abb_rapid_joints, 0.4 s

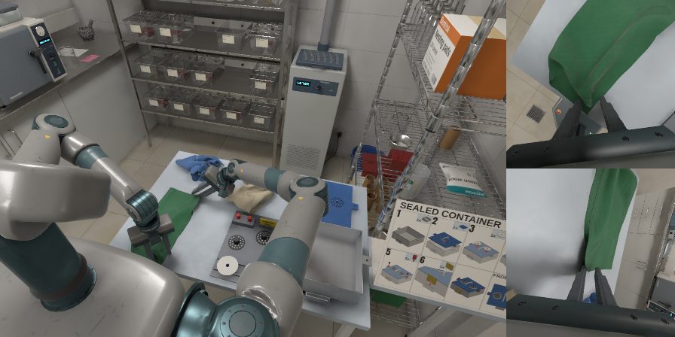R joints 78 13 -106 71 -57 34 -146, 666 139 28, -1 71 -70, -1 70 71, 20. L joints 91 33 -122 138 65 -69 -25, 375 150 21, 0 0 -100, 72 -70 0, 45. Torso joints 764. Base. Camera -52 -285 912, 71 19 -68, 27 -96 2
T_ROB_R: MoveAbsJ [78.4,12.8,-105.5,71.1,-56.6,34.5,-145.9], vmax, fine, tool0;
T_ROB_R: g_MoveTo 19.9;
T_ROB_L: MoveAbsJ [90.5,33.2,-122.1,138.0,65.2,-69.2,-24.7], vmax, fine, tool0;
T_ROB_L: g_MoveTo 44.6;
Set_torso [763.6];
Set_base [0.0,0.0,0.0];

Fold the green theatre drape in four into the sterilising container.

T_ROB_R: MoveAbsJ [79.7,14.8,-105.4,73.5,-56.5,35.0,-145.3], vmax, fine, tool0;
T_ROB_L: MoveAbsJ [92.7,33.5,-120.9,139.3,68.0,-69.7,-25.0], vmax, fine, tool0;
Set_base [0.0,-0.2,0.0];
